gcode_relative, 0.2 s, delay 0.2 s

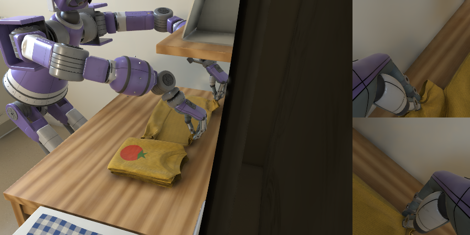R 681 -83 43, 8 2 -100, 97 22 8, 0, tips 16 39 125, 22 52 126, 4 48 126, -12 47 121. L 679 199 67, 4 -1 -100, -94 32 -5, 0, tips 16 -39 125, 22 -50 126, 7 -50 126, -12 -46 122. Base. Camera 939 -919 592, -32 81 -49, 92 39 3

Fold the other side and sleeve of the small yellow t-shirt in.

T1 G91 G1 X-2.8 Y-0.3 Z2.0 A0.6 B-0.8 C-0.1 S0.0
T2 G91 G1 X-16.8 Y0.1 Z5.2 A-0.3 B-1.1 C4.1 S0.0
